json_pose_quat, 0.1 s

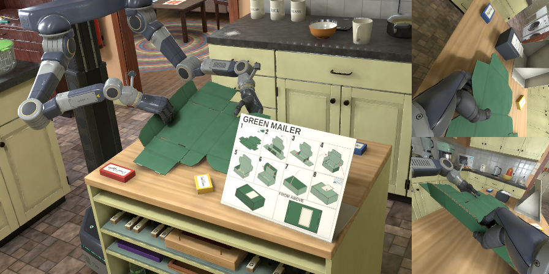R 486 -48 98, 3 49 -87, 89 38 24, 0, tips 22 42 123, 20 53 125, 4 50 125, -12 46 120, -27 51 109. L 711 129 71, 17 -95 -26, -71 -30 64, 60, tips 15 -9 124, 21 -84 125, 4 -84 125, -12 -85 122, -28 -87 110. Base. Camera 1815 -1149 885, -64 62 -46, 73 68 -9
{"right": {"position": [0.486, -0.048, 0.098], "rotation": [0.121, -0.510, -0.822, -0.223], "gripper": 0.000, "thumb": [0.022, 0.042, 0.123], "index": [0.020, 0.053, 0.125], "middle": [0.004, 0.050, 0.125], "ring": [-0.012, 0.046, 0.120], "little": [-0.027, 0.051, 0.109]}, "left": {"position": [0.711, 0.129, 0.071], "rotation": [0.529, 0.750, -0.263, 0.298], "gripper": 0.060, "thumb": [0.015, -0.009, 0.124], "index": [0.021, -0.084, 0.125], "middle": [0.004, -0.084, 0.125], "ring": [-0.012, -0.085, 0.122], "little": [-0.028, -0.087, 0.110]}, "base": [0.000, 0.000, 0.000]}

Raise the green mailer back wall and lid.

{"right": {"position": [0.485, -0.044, 0.085], "rotation": [0.106, -0.511, -0.827, -0.207], "thumb": [0.022, 0.079, 0.100], "index": [0.020, 0.027, 0.109], "middle": [0.005, 0.043, 0.122], "ring": [-0.012, 0.044, 0.120]}, "left": {"position": [0.710, 0.129, 0.069], "rotation": [0.530, 0.748, -0.260, 0.304], "little": [-0.027, -0.087, 0.110]}}
